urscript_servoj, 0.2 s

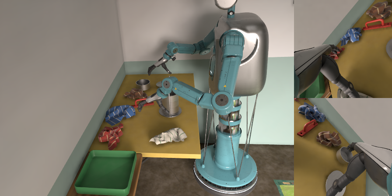R joints 34 34 -40 107 25 -75 34, 505 -184 124, 0 0 -100, 98 18 0, 96, tips 16 -32 110, 21 126 110, 4 126 112. L joints 9 49 -12 116 35 -68 25, 449 330 124, 0 0 -100, -100 8 0, 96, tips 15 33 110, 21 -126 110, 4 -127 111. Torso joints 362. Base. Camera 175 1464 865, 23 -84 -48, -97 -22 -8
servoj([0.5925, 0.5952, -0.6989, 1.8707, 0.4394, -1.3047, 0.5943]) # right
rq_move(0) # right
set_thumb([0.016, -0.032, 0.110]) # right
set_index([0.021, 0.126, 0.110]) # right
set_middle([0.004, 0.126, 0.112]) # right
servoj([0.1534, 0.8470, -0.2126, 2.0273, 0.6087, -1.1886, 0.4279]) # left
rq_move(0) # left
set_thumb([0.015, 0.033, 0.110]) # left
set_index([0.021, -0.126, 0.110]) # left
set_middle([0.004, -0.127, 0.111]) # left
set_torso([0.362])
set_base([0.000, 0.000, 0.0000])

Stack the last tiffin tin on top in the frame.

servoj([0.5544, 0.5601, -0.6256, 1.9044, 0.4097, -1.3459, 0.5474]) # right
set_thumb([0.016, -0.032, 0.111]) # right
set_middle([0.004, 0.127, 0.111]) # right
servoj([0.1463, 0.8632, -0.1979, 2.0587, 0.6117, -1.1925, 0.4439]) # left
set_index([0.021, -0.127, 0.110]) # left
set_torso([0.336])
